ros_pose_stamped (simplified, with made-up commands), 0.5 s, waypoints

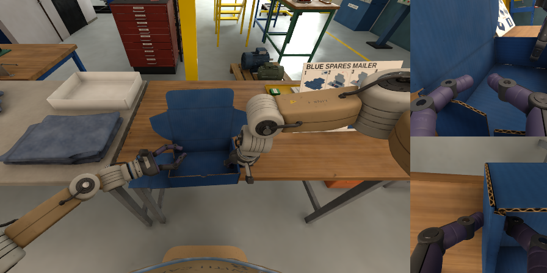R 413 -122 37, 25 0 -97, -2 100 0, 3, tips 0 1 142, 0 20 143. L 451 89 77, 50 -86 -8, -87 -50 -5, 15, tips 0 18 145, 0 -14 145. Base. Head 0 49. Camera 95 -1 570, 66 0 -75, 0 -100 0
right_pose: {position: {x: 0.4130, y: -0.1222, z: 0.0370}, orientation: {x: -0.009, y: 0.992, z: -0.001, w: 0.126}}
right_gripper: {position: 0.0026}
right_thumb: {thumb_x: 0.0000, thumb_y: 0.0006, thumb_z: 0.1421}
right_index: {index_x: 0.0000, index_y: 0.0198, index_z: 0.1434}
left_pose: {position: {x: 0.4515, y: 0.0894, z: 0.0767}, orientation: {x: 0.626, y: -0.384, z: 0.596, w: 0.323}}
left_gripper: {position: 0.0152}
left_thumb: {thumb_x: 0.0000, thumb_y: 0.0181, thumb_z: 0.1454}
left_index: {index_x: 0.0000, index_y: -0.0137, index_z: 0.1455}
base: {forward: 0.0000, left: 0.0000, turn_left: 0.000}
head: {pan: 0.001, tilt: 0.851}

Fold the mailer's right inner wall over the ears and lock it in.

right_pose: {position: {x: 0.4140, y: -0.1184, z: 0.0371}, orientation: {x: -0.009, y: 0.992, z: 0.000, w: 0.126}}
right_gripper: {position: 0.0000}
right_thumb: {thumb_x: 0.0000, thumb_y: 0.0243, thumb_z: 0.1253}
right_index: {index_x: 0.0000, index_y: -0.0097, index_z: 0.1291}
left_pose: {position: {x: 0.4447, y: 0.0647, z: 0.0941}, orientation: {x: 0.617, y: -0.412, z: 0.575, w: 0.346}}
left_gripper: {position: 0.0563}
left_thumb: {thumb_x: 0.0000, thumb_y: 0.0389, thumb_z: 0.1463}
left_index: {index_x: 0.0000, index_y: -0.0381, index_z: 0.1465}
base: {forward: -0.0001, left: 0.0000, turn_left: 0.000}
